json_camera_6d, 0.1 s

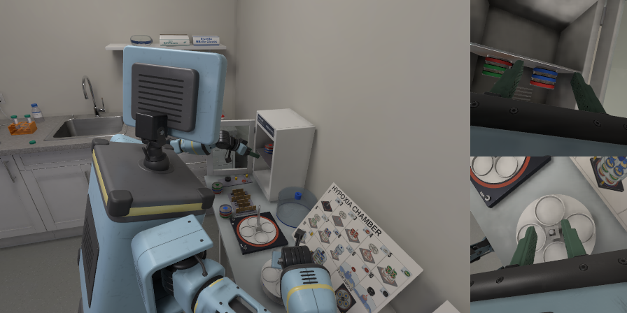R 173 365 863, 5 43 90, 99 11 -11, 37. L 96 -20 1355, 75 30 59, -44 -43 79, 72. Base. Camera 850, 2 -87 -49
{"right": {"position": [0.173, 0.365, 0.863], "rotation": [0.143, -0.895, 0.423, 0.988, 0.106, -0.109], "gripper": 0.037}, "left": {"position": [0.096, -0.020, 1.355], "rotation": [-0.486, 0.854, 0.189, -0.444, -0.427, 0.788], "gripper": 0.072}, "base": [0.000, 0.000, 0.000]}

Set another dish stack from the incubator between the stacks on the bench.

{"right": {"position": [0.173, 0.366, 0.864], "rotation": [0.143, -0.894, 0.424, 0.988, 0.107, -0.109], "gripper": 0.037}, "left": {"position": [0.129, -0.030, 1.368], "rotation": [-0.483, 0.856, 0.185, -0.452, -0.425, 0.784], "gripper": 0.072}, "base": [0.000, 0.000, 0.000]}
